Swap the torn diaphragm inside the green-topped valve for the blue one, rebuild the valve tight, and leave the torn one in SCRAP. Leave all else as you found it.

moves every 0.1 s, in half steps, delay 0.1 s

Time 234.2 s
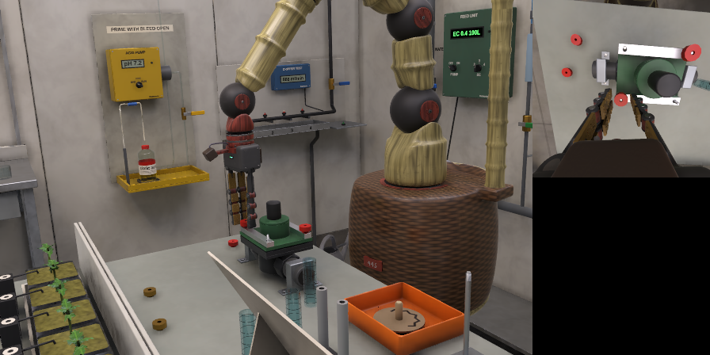C513 R483594561500600500555500416037e550448585

hold
R504478501
R505460503500494500507
R506442511500456500500
R511440526500416500500
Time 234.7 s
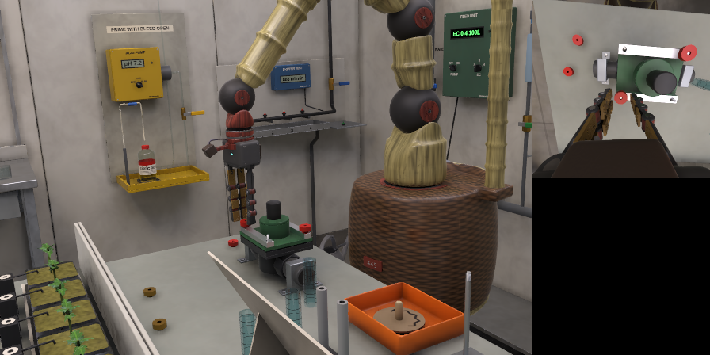C513 R483590561500600500556500417037e553446586

R516456550500392500500
R521478573500386498500
R524494587500386498500
R524498589500388498500
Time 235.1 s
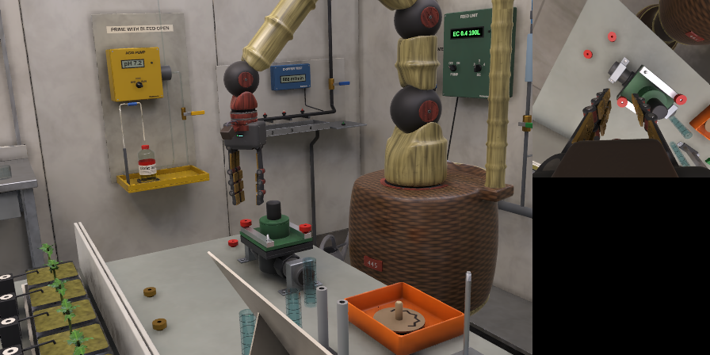C513 R486582570500600500595500469044e560442591

R526498587500390500500
R526498587500390500500
R525498585500390500500
R523504581502390500500
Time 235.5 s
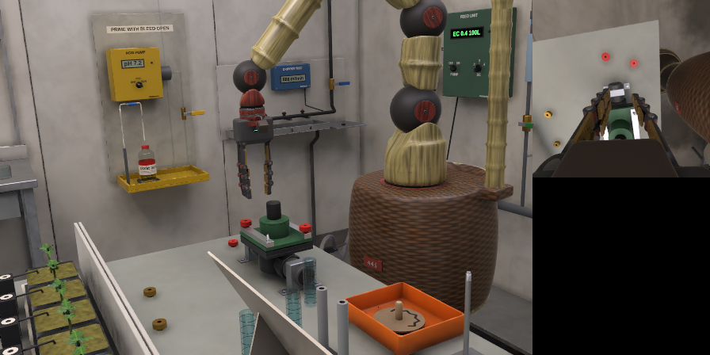C513 R491582588500600499590500544044e565440597

R521516571502388502500
R517534556500384502500
R514556538500380500500
R508576521502378500500
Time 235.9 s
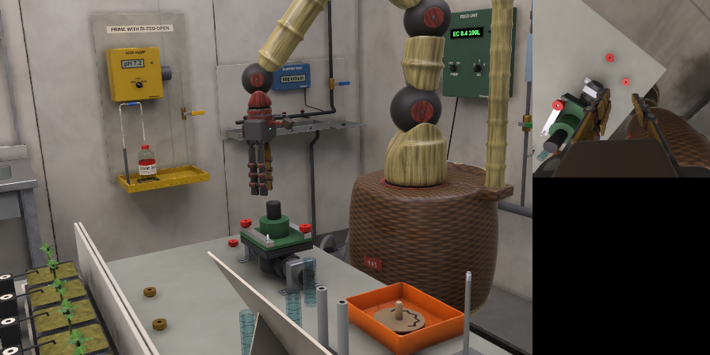C513 R494585602499600499534501594044e566440602

R504588507502378500500
R504594501500380502500
R504586499500390502500
R504566499500412502500
